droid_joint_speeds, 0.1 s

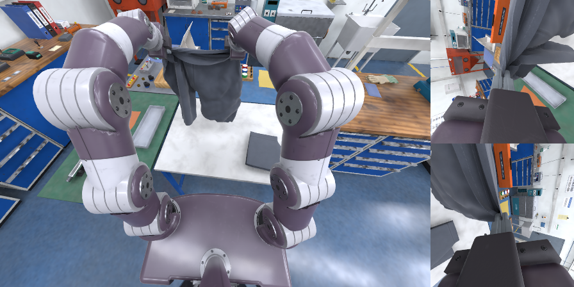R joints -20 24 -7 79 -30 35 -53, 634 -46 1422, 82 0 -57, 57 0 82, 3. L joints 5 10 11 76 8 29 -101, 631 228 1420, 82 1 -58, -58 0 -82, 6. Torso joints 830. Base. Camera 14 4 1693, 55 3 -84, 5 -100 0

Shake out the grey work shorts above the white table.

[-0.05, -0.03, 0.03, 0.04, -0.27, -0.10, 0.20, 0.99, 0.09, -0.02, 0.08, 0.07, 0.62, -0.03, -0.32, 0.96, 0.000, 0.000, 0.000, 0.00]
